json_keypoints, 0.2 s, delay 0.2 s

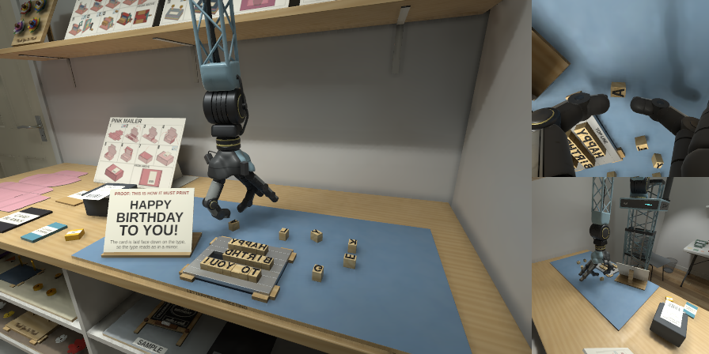R 637 76 56, 0 0 -100, 84 -55 0, 26, tips 0 -26 158, 30 125 157, 0 23 160, -30 124 157. Camera 16 -167 374, 92 22 -31, 23 -97 -3
{"arm": {"points": [636.6, 76.1, 175.8, 617.6, 88.6, 55.7, 656.4, 63.3, 55.9], "thumb": [0.0, -26.2, 158.0], "index": [30.3, 124.9, 156.8], "middle": [0.0, 23.4, 159.9], "ring": [-30.3, 124.4, 157.2]}}

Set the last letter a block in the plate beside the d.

{"arm": {"points": [636.3, 75.8, 151.4, 620.4, 86.2, 31.4, 653.0, 65.1, 31.5], "thumb": [0.0, -21.2, 158.0], "index": [30.3, 124.8, 156.9], "middle": [0.0, 18.4, 159.9], "ring": [-30.3, 124.1, 157.7]}}
